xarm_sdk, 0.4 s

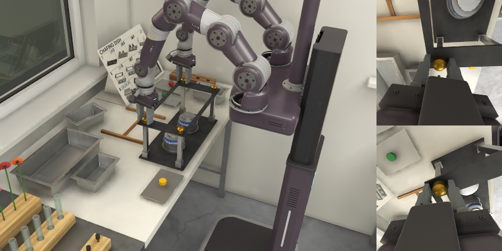R 458 -192 972, -1 0 -100, -98 22 1, 37. L 458 182 971, 1 0 -100, -97 24 -1, 37. Base. Camera -204 1395 1861, 31 -77 -55, -92 -39 4
right.set_servo_cartesian([458.5, -191.9, 972.0, 179.5, -0.2, -102.6])
right.set_gripper_position(331)
left.set_servo_cartesian([458.0, 181.9, 971.5, -179.4, 0.2, -103.6])
left.set_gripper_position(333)
base.move(0.0, 0.0, 0.0)

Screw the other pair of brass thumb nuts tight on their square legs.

right.set_servo_cartesian([458.5, -191.9, 971.8, 179.0, 0.7, -45.7])
left.set_servo_cartesian([458.0, 182.2, 971.6, -179.7, -0.5, -46.7])
base.move(-0.1, 0.0, 0.0)
